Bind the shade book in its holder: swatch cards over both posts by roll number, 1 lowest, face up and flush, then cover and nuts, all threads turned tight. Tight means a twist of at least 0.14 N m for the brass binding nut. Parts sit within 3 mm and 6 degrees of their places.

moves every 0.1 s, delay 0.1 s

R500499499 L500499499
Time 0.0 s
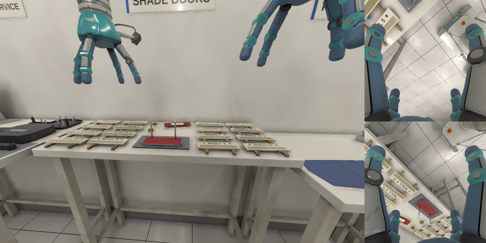C518 R542489303499600500400499498126t500427623i572500623m500572623r428500623e597413261 L454498329500600500600500501126t500573623i573500623m500427623r427500623e398462287 E499518

R500496499e503500502 L500495499
R500488499e508499506 L500488499e500491500
R500480499e511495508 L500480499e501484500
R500477499e511493509 L500477499e501481499
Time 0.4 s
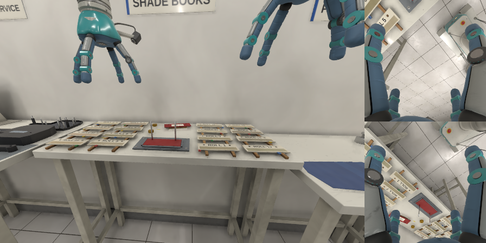C518 R542488303499600500400499498126t500427623i572500623m500572623r428500623e599416262 L454497329500600500600500501126t500573623i573500623m500427623r427500623e398463287 E499518

R500478499e511495510 L500478499e501481500
R500483499e511500511 L500484499e500485500
Re510508511 L500492499
hold
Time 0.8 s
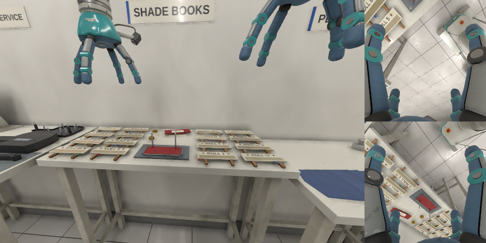C518 R542489303499600500400499498126t500427623i572500623m500572623r428500623e603422266 L454498329500600500600500501126t500573623i573500623m500427623r427500623e398464287 E499518

hold
L500497499
hold
R500498499 L501498498
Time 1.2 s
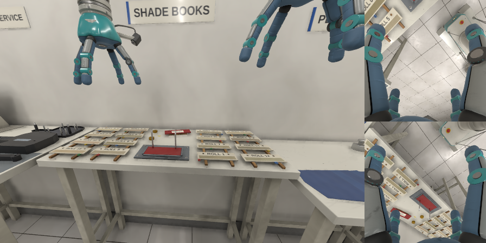C518 R542489303499600500400499498126t500427623i572500623m500572623r428500623e605424268 L454498329500600500600500501126t500573623i573500623m500427623r427500623e398463286 E499518

L501498493e497496498
L500498486e491492494
L500498478e489492493
L501499473
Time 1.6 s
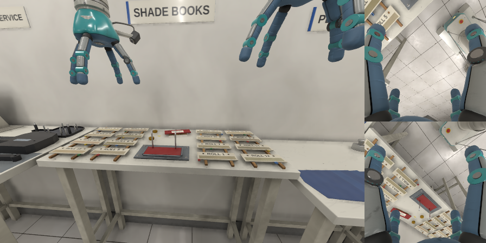C518 R542489303499600500400499498126t500427623i572500623m500572623r428500623e604424267 L454498325500600500600500501126t500573623i573500623m500427623r427500623e396462285 E499518

L500499477
L500499484
L500498491
hold
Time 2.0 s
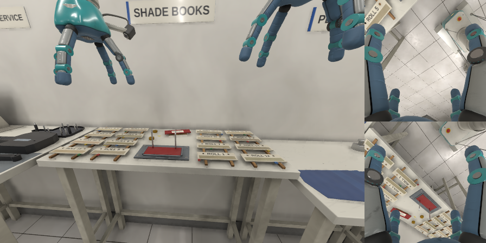C518 R542489303499600500400499498126t500427623i572500623m500572623r428500623e605424267 L454498316500600500600500501126t500573623i573500623m500427623r427500623e392461283 E499518

hold
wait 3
L501498499
L501497499
hold
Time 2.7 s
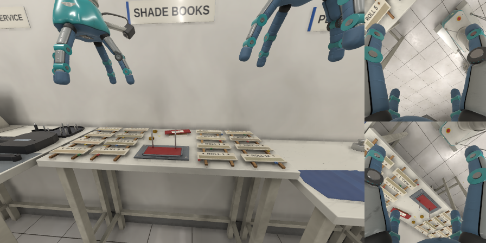C518 R542489303499600500400499498126t500427623i572500623m500572623r428500623e605424267 L454498316500600500600500501126t500573623i573500623m500427623r427500623e392460283 E499518

hold
hold
B500500503
B500500515
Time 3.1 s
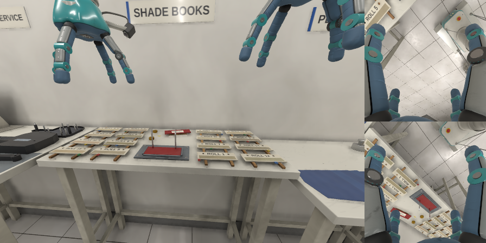C518 R542489303499600500400499498126t500427623i572500623m500572623r428500623e605424267 L454497316500600500600500501126t500573623i573500623m500427623r427500623e392460283 E499518

B500500533
L498499498 B500501549
R498498499 L498499498 B500502559
R498499501 B500504563
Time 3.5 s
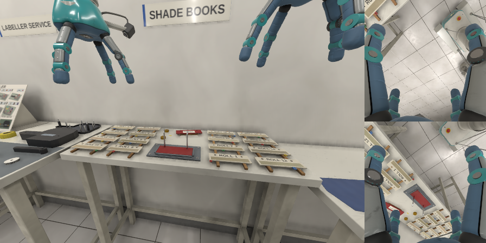C518 R542489303499600500400499498126t500427623i572500623m500572623r428500623e604424268 L454497316500600500600500501126t500573623i573500623m500427623r427500623e392460283 E499518

B500506563
B500508557
B500510544
B500512529
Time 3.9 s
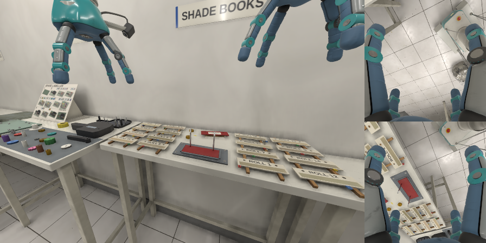C518 R542489303499600500400499498126t500427623i572500623m500572623r428500623e605424266 L454497316500600500600500501126t500573623i573500623m500427623r427500623e393460285 E499518

B502514515
R502498498 L501498499 B508515506
B518515499
B530515486
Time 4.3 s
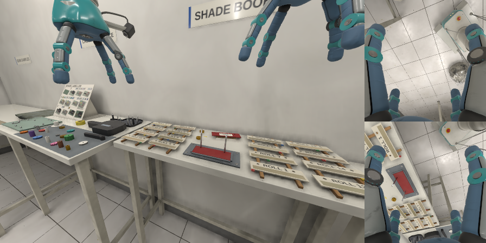C518 R542489303499600500400499498126t500427623i572500623m500572623r428500623e604424268 L454497316500600500600500501126t500573623i573500623m500427623r427500623e392460283 E499518

L501501504 B541514479
B549513478
R500499499 B558512478
B563511478
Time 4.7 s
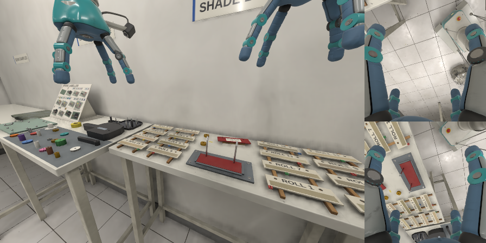C518 R542489303499600500400499498126t500427623i572500623m500572623r428500623e604424265 L454497316500600500600500501126t500573623i573500623m500427623r427500623e392460280 E499518

B567510478
B569509477
L500499500 B568508477
B565507477
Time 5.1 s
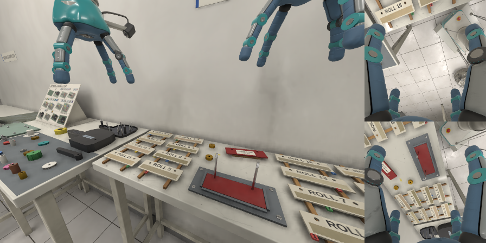C518 R542489303499600500400499498126t500427623i572500623m500572623r428500623e604424267 L454497316500600500600500501126t500573623i573500623m500427623r427500623e392460283 E499518

R500498497 B561506477
B553505477
B544504477
B534504477
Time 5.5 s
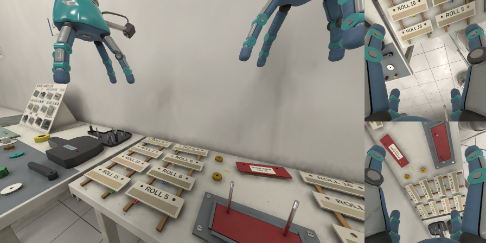C518 R542489303499600500400499498126t500427623i572500623m500572623r428500623e605424265 L454498316500600499600500501126t500573623i573500623m500427623r427500623e392460280 E499518

B522504477
B511504477
B504503477
B502502472
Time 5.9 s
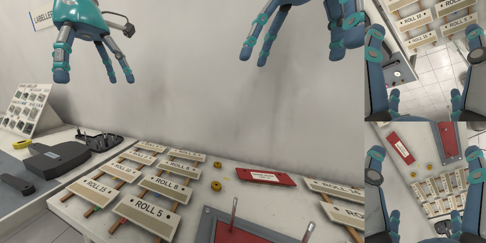C518 R542489303499600500400499498126t500427623i572500623m500572623r428500623e604424267 L454497316500600500600500501126t500573623i573500623m500427623r427500623e392460282 E499518

B501501460
R501500501 L501500501 B501500447
L502499501 B501499438
R501499499 B501497432
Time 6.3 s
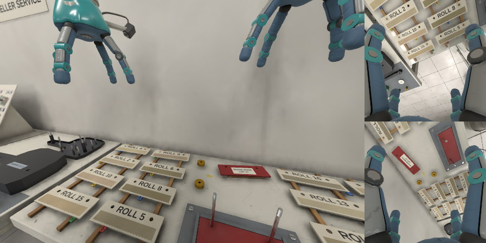C518 R542489303499600500400499498126t500427623i572500623m500572623r428500623e603424270 L454498316500600500600500501126t500573623i573500623m500427623r427500623e390460280 E499518

B501494433
B501492436
B501490442
B500487454
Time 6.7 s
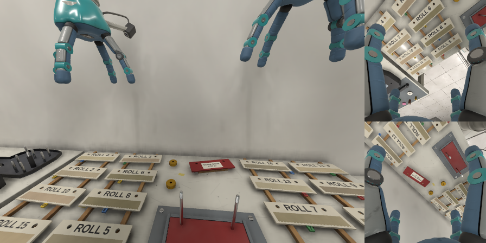C518 R542489303499600500400499498126t500427623i572500623m500572623r428500623e604424270 L455497316500600500600500501126t500573623i573500623m500427623r427500623e391460281 E499518

B500485470
L499499499 B500484486
R498498500 L499499498
hold
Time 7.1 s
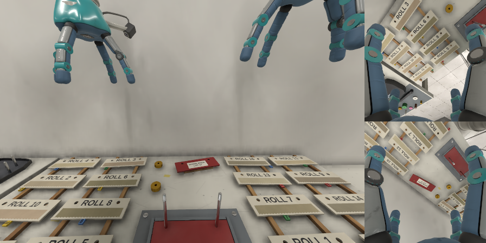C518 R542489303499600500400499498126t500427623i572500623m500572623r428500623e605424267 L455497316500600500600500501126t500573623i573500623m500427623r427500623e392460283 E499518

R500498498
hold
hold
hold
